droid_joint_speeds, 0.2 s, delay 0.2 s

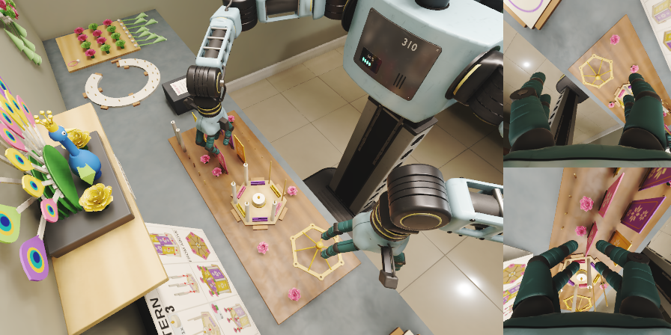R joints 82 36 -86 86 -96 89 27, 527 -163 161, -1 0 -100, -93 -37 1, 24, tips 18 -20 131, 19 20 131, -19 20 131, -19 -19 131. L joints 100 68 -93 111 -84 94 1, 442 293 250, 0 0 -100, 74 -67 1, 112, tips 19 66 131, 19 -66 131, -19 -66 131, -19 66 131. Torso joints 735. Base. Camera 709 322 789, -30 -47 -83, -85 53 0

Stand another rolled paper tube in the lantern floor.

[-0.04, 0.04, 0.02, -0.65, 0.02, -0.09, -0.69, 0.79, 0.000, 0.000, 0.000, 0.000, 0.000, 0.000, 0.000, 0.000, 0.000, 0.000, 0.000, 0.000, 0.00, 0.00, 0.00, 0.00, 0.00, 0.00, 0.00, 0.00, 0.000, 0.000, 0.000, 0.000, 0.000, 0.000, 0.000, 0.000, 0.000, 0.000, 0.000, 0.000, 0.000, 0.000, 0.000, 0.00]
